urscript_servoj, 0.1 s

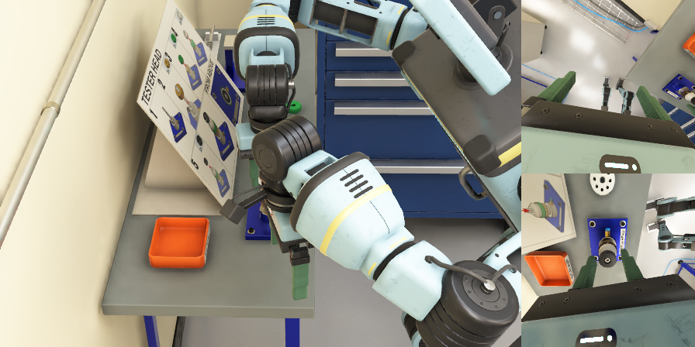R joints 136 38 -98 115 -80 86 -10, 453 -145 100, 0 0 -100, -100 7 0, 44. L joints 131 38 -75 99 -79 109 -117, 508 190 211, 0 0 -100, 0 -100 0, 110. Torso joints 330. Base. Camera 743 1085 1091, -17 -77 -61, -97 24 -3
servoj([2.3798, 0.6660, -1.7173, 2.0124, -1.3944, 1.4984, -0.1705]) # right
rq_move(152) # right
servoj([2.2944, 0.6664, -1.3125, 1.7242, -1.3823, 1.9009, -2.0350]) # left
rq_move(0) # left
set_torso([0.330])
set_base([0.000, 0.000, 0.0000])

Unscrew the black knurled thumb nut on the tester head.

rq_move(245) # right
set_base([0.000, 0.000, 0.0001])
